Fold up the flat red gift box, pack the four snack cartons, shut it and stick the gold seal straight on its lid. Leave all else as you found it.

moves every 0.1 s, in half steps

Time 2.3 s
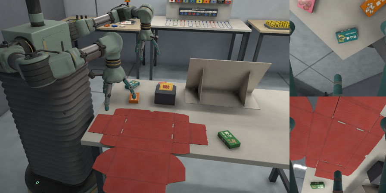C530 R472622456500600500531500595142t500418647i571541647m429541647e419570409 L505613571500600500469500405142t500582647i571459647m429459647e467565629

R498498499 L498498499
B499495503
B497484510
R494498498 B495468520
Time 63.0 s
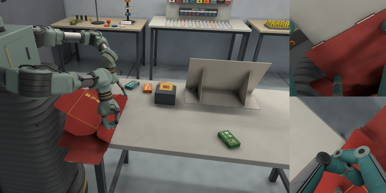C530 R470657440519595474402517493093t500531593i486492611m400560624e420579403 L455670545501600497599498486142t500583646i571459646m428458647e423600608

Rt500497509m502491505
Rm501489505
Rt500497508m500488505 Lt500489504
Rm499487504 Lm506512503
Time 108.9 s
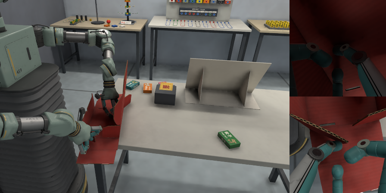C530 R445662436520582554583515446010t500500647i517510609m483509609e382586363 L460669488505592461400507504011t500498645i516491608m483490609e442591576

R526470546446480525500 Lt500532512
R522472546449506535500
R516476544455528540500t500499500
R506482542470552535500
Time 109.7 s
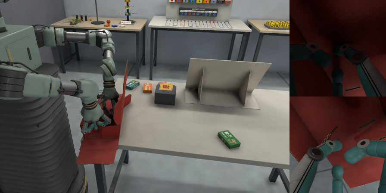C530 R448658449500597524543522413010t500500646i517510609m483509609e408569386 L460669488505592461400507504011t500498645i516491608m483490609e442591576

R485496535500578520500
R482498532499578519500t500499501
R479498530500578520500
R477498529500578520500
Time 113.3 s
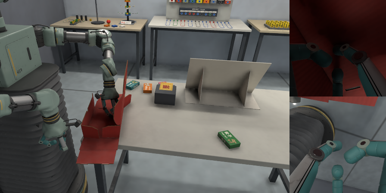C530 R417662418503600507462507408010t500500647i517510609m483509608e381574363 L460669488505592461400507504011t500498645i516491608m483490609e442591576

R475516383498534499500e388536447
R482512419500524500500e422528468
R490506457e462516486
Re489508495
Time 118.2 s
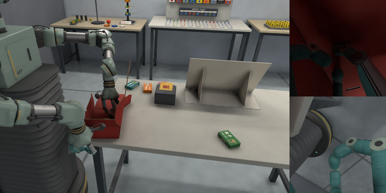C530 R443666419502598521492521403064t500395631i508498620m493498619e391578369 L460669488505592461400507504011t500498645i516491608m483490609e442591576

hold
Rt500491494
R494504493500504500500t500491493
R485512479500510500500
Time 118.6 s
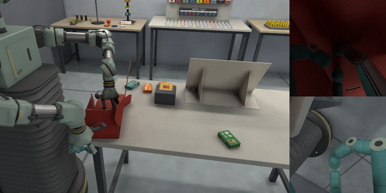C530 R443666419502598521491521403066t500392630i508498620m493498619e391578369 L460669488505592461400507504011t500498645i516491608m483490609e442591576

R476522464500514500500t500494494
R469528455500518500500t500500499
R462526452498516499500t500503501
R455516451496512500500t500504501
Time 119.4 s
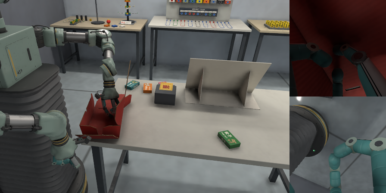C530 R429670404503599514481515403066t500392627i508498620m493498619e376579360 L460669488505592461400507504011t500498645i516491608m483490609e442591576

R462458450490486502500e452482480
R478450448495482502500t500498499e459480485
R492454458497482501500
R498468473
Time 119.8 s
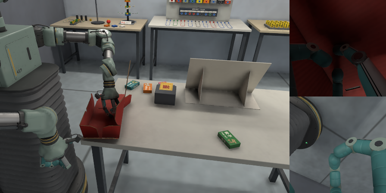C530 R424662396501599511490511401068t500389626i508498620m493498619e367576357 L460669488505592461400507504011t500498645i516491608m483490609e442591575

R500486489500494500500
hold
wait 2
R499498502i488498491m512498491
Rt500504504i493501502m507501502
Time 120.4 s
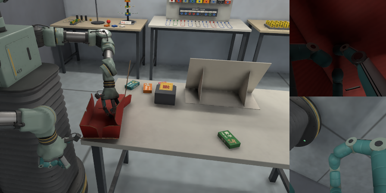C530 R424661394501599511493511401068t500389626i508498620m493498619e366576356 L460669488505592461400507504011t500498645i516491608m483490609e442591575

Rt500513511i513512522m486513523
Rt500523517i544530530m455531531
Rt500525516i559536521m440537522
Rt500518511i548531507m451530507
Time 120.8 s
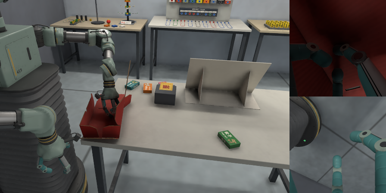C530 R424661394501599511493511401091t500405639i530515647m471515647e366576356 L460669488505592461400507504011t500498645i516491608m483490609e442591575

Rt500509505i530520496m470519496
hold
hold
R501498498500498496500t500506500i497499499m502499499
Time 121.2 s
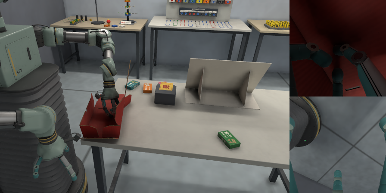C530 R424661394501599511493511401142t500418647i570541647m430541647e366576356 L460669488505592461400507504011t500498645i516491608m483490609e442591575

R502500496500496489500t500515500i490494500m509494500
R502500494502494484500i490494500m509494500
R502502496505494483500t500510499i491494499m509495499 Lt500531511
R503502499506494481500t500505499i491494499m509495499
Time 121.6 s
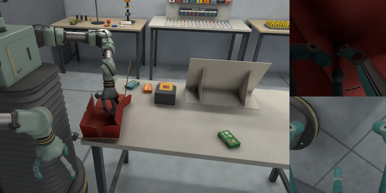C530 R425661394508599512496512401121t500433647i559534647m440534647e362577355 L460669488505592461400507504011t500498645i516491608m483490609e442591575

R504502502508494482500t500504500i490494500m509495500
R514502504510492482500t500504500i489494500m510494500
R522498505511492483500t500506500i489494500m510494500
R533494505510494487500t500508500i489494500m510494500
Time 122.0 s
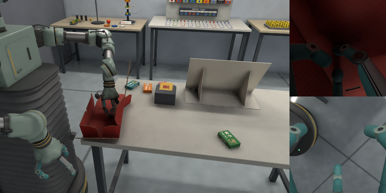C530 R426662394517597516501516401102t500437647i549528646m449529647e358579354 L460669488505592461400507504011t500498644i516491608m483490609e442591575

R536492506509496493500t500508500i491495500m510494500
R541490506508498497500t500508500i495497500m504498500
R540488508507498499500t500508500i497498500m504498500
R538488507506500500500t500509500i498499500m503498500
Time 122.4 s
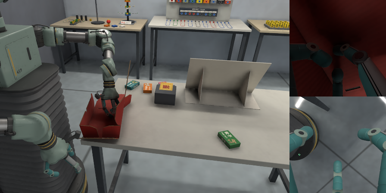C530 R433660395521595522504522402082t500447646i540523646m459524647e361579355 L460669488505592461400507504011t500498644i516491608m483490609e442591575

R538488507506500500500t500500501m502499500
R538488507506498500500t500507500i488493498m513492498
R538488507506498500500t500503500i499500500m501499500
R538490507506498500500t500509498i491495498m509495498
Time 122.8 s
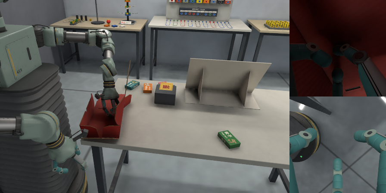C530 R440659396520594526505526404065t500455647i533519646m467519646e366579356 L460669488505592461400507504011t500498644i516491608m483490609e442591575

R539492510507498499500t500501500i505503501m495503501
R538496514509498499500
R537498515511498500500
R537500515511498500500
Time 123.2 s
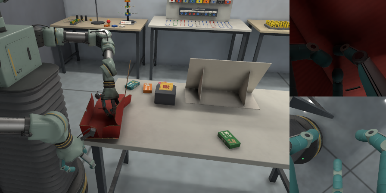C530 R446658398520593530506530405069t500456647i536521646m463521647e372580358 L460669488505592461400507504011t500498644i516491608m483490609e442591575

R537500515512498498500 Lt500531512
R534502516512498498500
R533502520513498499500e532506518
R529502523513498501500e534508516
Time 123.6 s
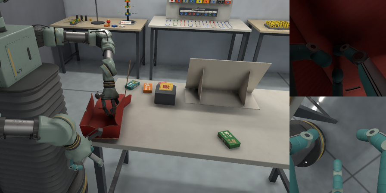C530 R453658401520590538508537407071t500456647i537522647m462522647e377581360 L460669488505592461400507504011t500498644i516491608m483490609e442591575

R525500528513498501500
R517490542515496500500
R509482558518496499500
R504474569520496500500
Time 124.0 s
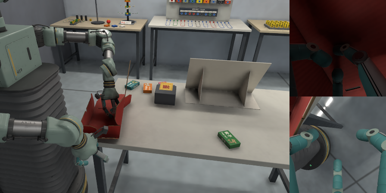C530 R456657407519587546509545411071t500456647i537522647m462522647e381583362 L460669488505592461400507504011t500498644i516491608m483490609e442591575

R500472574520496500500
R500472574520496500500
R499474575520496500500
R502478574524494499500t500501500 Lt500531512
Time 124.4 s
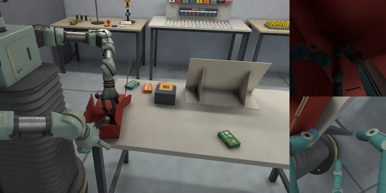C530 R456653420518581556511555417071t500456647i537522647m462522647e383584363 L460669488505592461400507504011t500498644i516491608m483490609e442591575

R502482574528494501500
R501486572530494500500
R501488572530494500500
R500496567526494500500t500499500
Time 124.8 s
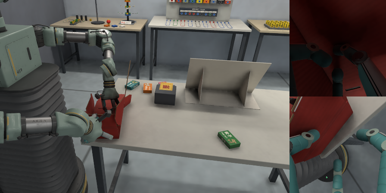C530 R457650432516571569514567428070t500458647i537522647m462522647e385589365 L460669488505592461400507504010t500499645i516491608m483490609e442591575

R500504563520496500500t500498500e526528520
R500510556513498501500
R500514552t500497500 Lt500531512
R498516547493502501500
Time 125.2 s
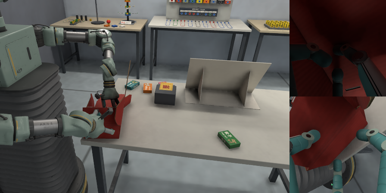C530 R457651441514564575515574434070t500459646i537522647m462522647e388593368 L460669488505592461400507504010t500499645i516491608m483490609e442591575

R496514540478504500500t500495500
R495512533461508499500
R496510526448510500500t500496501
R495510522442512500500
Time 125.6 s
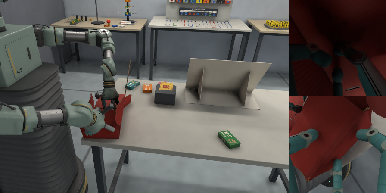C530 R456654447516576564513562423072t500455646i537522647m462522647e394586371 L460669488505592461400507504011t500498645i516491608m483490609e442591575

R495510517439512501500e569392568
R495510513438512498500
R494514510437514500500
R494520508442512500500t500501501e566436592
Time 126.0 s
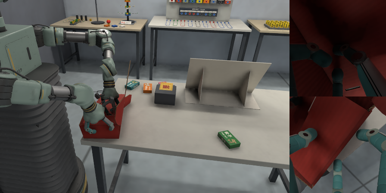C530 R456655450520592534507534406073t500453646i537522647m462522647e404569382 L460669488505592461400507504011t500498645i516491608m483490609e442591575

R495526507446512499500t500502501e561468588
R496530505452510500500t500503501e556488584
R498528504457510499500t500503499i496497499m505497499
R499512502470506498500t500505498i492495498m508495498
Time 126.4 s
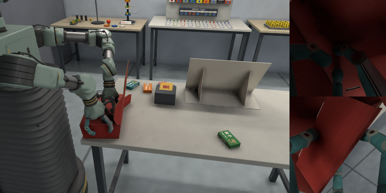C530 R455659450520597510502510400072t500454647i537522647m462522647e413564395 L460669488505592461400507504011t500498645i516491608m483490609e442591575

Rt500504499i492495499
Rt500505500i493495499m507495499
Ri496497500m504497500 Lt500531511
Rt500503500i499498500m502498500
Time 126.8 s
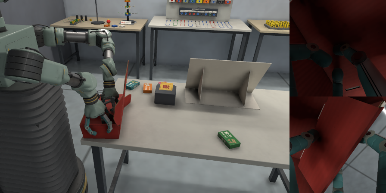C530 R455660450521598500500500400061t500457646i531519646m468519646e415563399 L460669488505592461400507504011t500498645i516491608m483490609e442591575

Rt500502500i500498500m500499500
Rt500501500i501498500m499499500
R500500500t500506499i496495499m504496499
R503502499501500498500m504495499
R503504499t500507499i495494499m505495499e499518491
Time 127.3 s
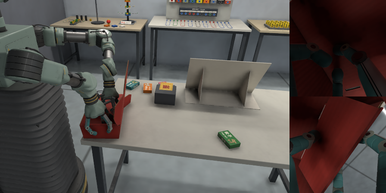C530 R455660450521598500500500400059t500459646i531519646m469519646e415563399 L460669488505592461400507504011t500498645i516491608m483490609e442591575

R503504497502500496500t500506499i494494499m506494499e498522488
R502506496t500507499i493493498m507493498e497524486
R504506495500500496500t500508499i492493498m508493498e499520491 Lt500531511
R503506497t500509499i492493498m508493498
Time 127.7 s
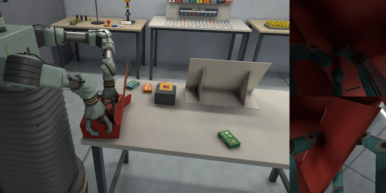C530 R456661449523597500500500400049t500463646i526516645m474516645e415566397 L460669488505592461400507504011t500498645i516491608m483490609e442591575

R503506497500500496500t500510498i492492498m508493498
R503506497t500511497i492492497m509492497
R503506497500500496500t500511497i491491497m509491497
R503506497t500512497i491491496m509491496
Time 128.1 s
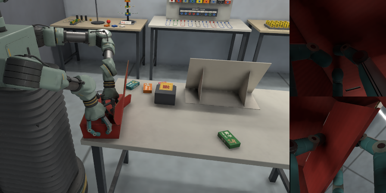C530 R457662449525597500500500400037t500469645i521513644m479513644e415567396 L460669488505592461400507504010t500499644i516491608m483490609e442591575

R503506497500500496500t500512497i491490496m509491496
R504506495t500513497i491490496m509490496 Lt500530512
R506506496500500496500t500513496i490489495m509490496
R506506496t500514495i490489495m509489495
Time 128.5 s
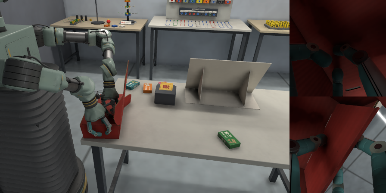C530 R457663448527596500500500400028t500472645i516511643m484511643e414568395 L460669488505592461400507504011t500499644i516491608m483490609e442591575

Rt500515495i490489495m509489495
Rt500516494i491488494
Rt500517494i491488494m509489494
Rt500518493i491487493m509488494 Lt500531512
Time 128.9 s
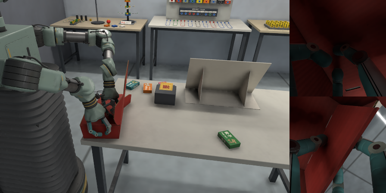C530 R457663448527596500500500400025t500473645i514510643m486510643e414568395 L460669488505592461400507504011t500498645i516491608m483490609e442591575

Ri490486493m510487493
Rt500505501i492493501m508494501
Rt500511504i493492501m507493501
Rt500511503i494490500m507491500
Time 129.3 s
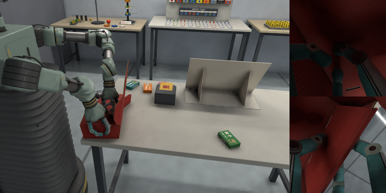C530 R457663448528596500500500400023t500472647i511510646m488510646e414568395 L460669488505592461400507504011t500498645i516491608m483490609e442591575

Ri496487500m505488500
Rt500511500i497484500m504486500
Ri499482499m502484499
Rt500511500i498480498m503481498
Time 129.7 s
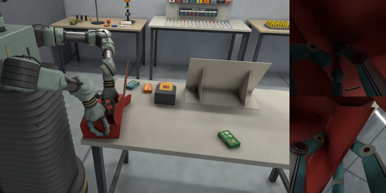C530 R457662447528596500500500400020t500472653i510508650m489508650e414567395 L460669488505592461400508504011t500498645i516491608m483490609e442591575

hold
hold
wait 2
Rt500523492i492495495m509493495 Lt500532512
Rt500536485i476486484m526486483
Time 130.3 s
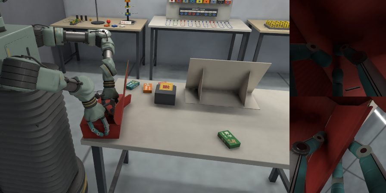C530 R457662447528596500500500400019t500471654i509506651m489506651e414567395 L460669488505592461400507504011t500498645i516491608m483490609e442591575

Rt500547475i463477468m539478467
Rt500550468i458469453m543469452
Rt500546471
Ri461468455m540468454
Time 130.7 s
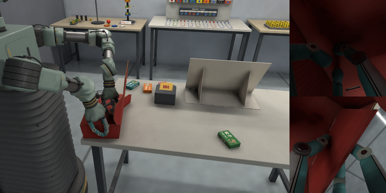C530 R457663448528596500500500400012t500479651i504509649m494509650e414568395 L460668488505592461400507504011t500499645i516491608m483490609e442591575

Rm540469455
hold
hold
hold
hold
Lt500531511
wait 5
Lt500530511
hold
Rt500545471i461468455m540468454 Lt500530510
hold
hold
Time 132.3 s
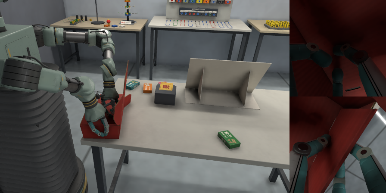C530 R457663448528596500500500400011t500479651i504509649m494509650e414568395 L460669488505592461400507504010t500499644i516491608m483490609e442591575

Lt500529511
Lt500527511
Lt500528512
hold
Lt500528512
Lt500527512
hold
hold
Lt500527512
hold
hold
Lt500528512
Lt500529512
hold
hold
Lt500530512
hold
hold
Lt500530512
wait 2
R501504498506498500500t500545472m539468455
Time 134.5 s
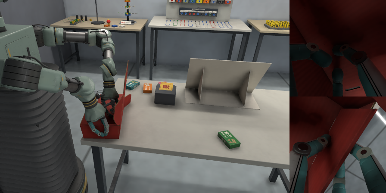C530 R457663448528596500500500400011t500479651i504509649m494509650e414568395 L460669488505592461400507504011t500498645i516491608m483490609e442591575

R501504498513496501500 Lt500531512
R500502496520496500500
R500500496522496500500
R499500497522494500500
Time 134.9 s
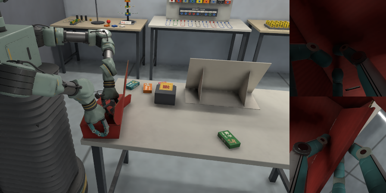C530 R457663447528596509502509400011t500478651i504507649m494507649e411570390 L460669488505592461400507504011t500498645i516491608m483490609e442591575

R501498498522494500500i462469455
R500496500i461472456m541473455
Rt500547470
Rt500548468
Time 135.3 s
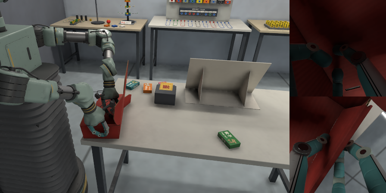C530 R457663447527595517504517401011t500477652i504507649m495507649e408572385 L460668488505592461400507504011t500498645i516491608m483490609e442591576

Lt500532511
Rt500548469i461472456
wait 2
Rt500543474i465475465m536475464 Lt500531511
R499498502t500538480i471478474m531478473
R498504504498500499500t500533484i476481480m526481479
R498512504489502500500t500530486i479482484m523482483
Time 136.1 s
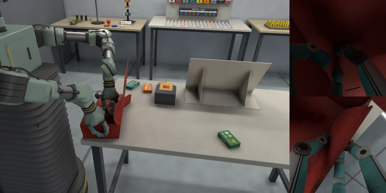C530 R457663447527595517504517401011t500477652i504508649m494508649e408572385 L460669488505592461400507504011t500499645i516491608m483490609e442591575

R498518506483504499500t500529487i481484486m520484485
R498524506480506500500t500527489i483484488m519485487
R498532506480506500500t500526489i484485488m517485488
R497538503480506502500t500524490i485485489m516485489
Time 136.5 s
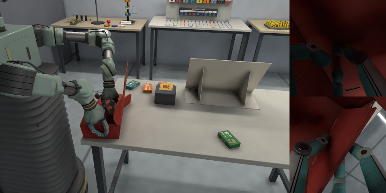C530 R457663447529596507502507400012t500479651i505509649m494509650e412570391 L460669488505592461400508504011t500498645i516491608m483490609e442591575

Ri485485490
Rt500521492i486484490m515484490
hold
R498532495497502503500t500520492
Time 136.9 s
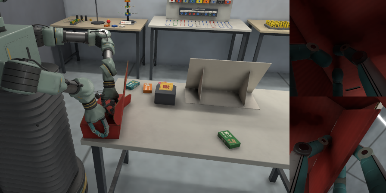C530 R457664448529596502500501400014t500481650i505512650m494511650e414570394 L460669488505592460400508504011t500498645i516491608m483490609e442591575

Rm514484490
Ri486484490
hold
Rt500527487i477478482m523478482
R496528494t500537479i466471467m534471467
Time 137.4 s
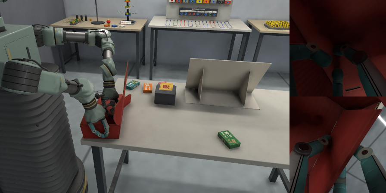C530 R457664448529596501500501400014t500481650i505512650m495512650e414570395 L460669488505592460400508504011t500498645i516491608m483490609e442591575

R496528494500500504500t500543472i460468455m541468455
R496526494505498504500t500543472i460468455
R497524492509498504500
R497522492514496504500
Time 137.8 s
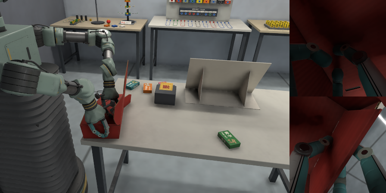C530 R458664448529596504501504400011t500483650i505511649m495511649e413571393 L460669488505592460400507504011t500498645i516491608m483490609e442591575

R497522492514496502500m540469455
R497520492516496502500
R497520492514496502500
R496520494516494504500
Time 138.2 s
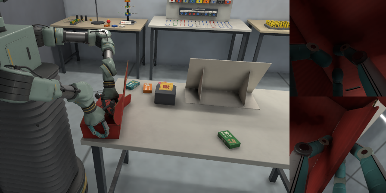C530 R458664447529595513503513401011t500482650i505510649m495510649e410573388 L460669488505592461400507504011t500498645i516491608m483490609e442591575

R496520494512496503500t500543471
hold
R494518498 Lt500532512
R494518498503498503500
